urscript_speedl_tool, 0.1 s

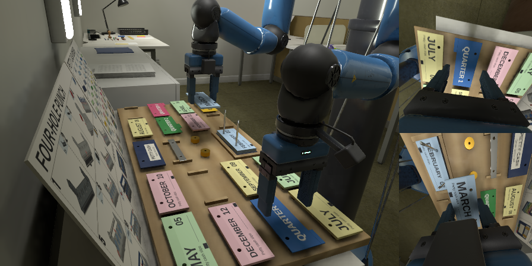R 15 240 775, -1 100 0, -94 -1 -34, 55. L 157 302 396, 1 100 0, -94 1 -34, 71. Base. Camera 372, 1 41 91, 100 -3 0

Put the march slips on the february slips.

speedl(in_tool([0.191, -0.154, 0.004, 0.00, 0.00, 0.00]), a=5) # right
rq_move(122) # right
speedl(in_tool([0.000, 0.000, 0.000, 0.00, 0.00, 0.00]), a=5) # left
rq_move(62) # left
set_base([0.000, 0.000, 0.00])
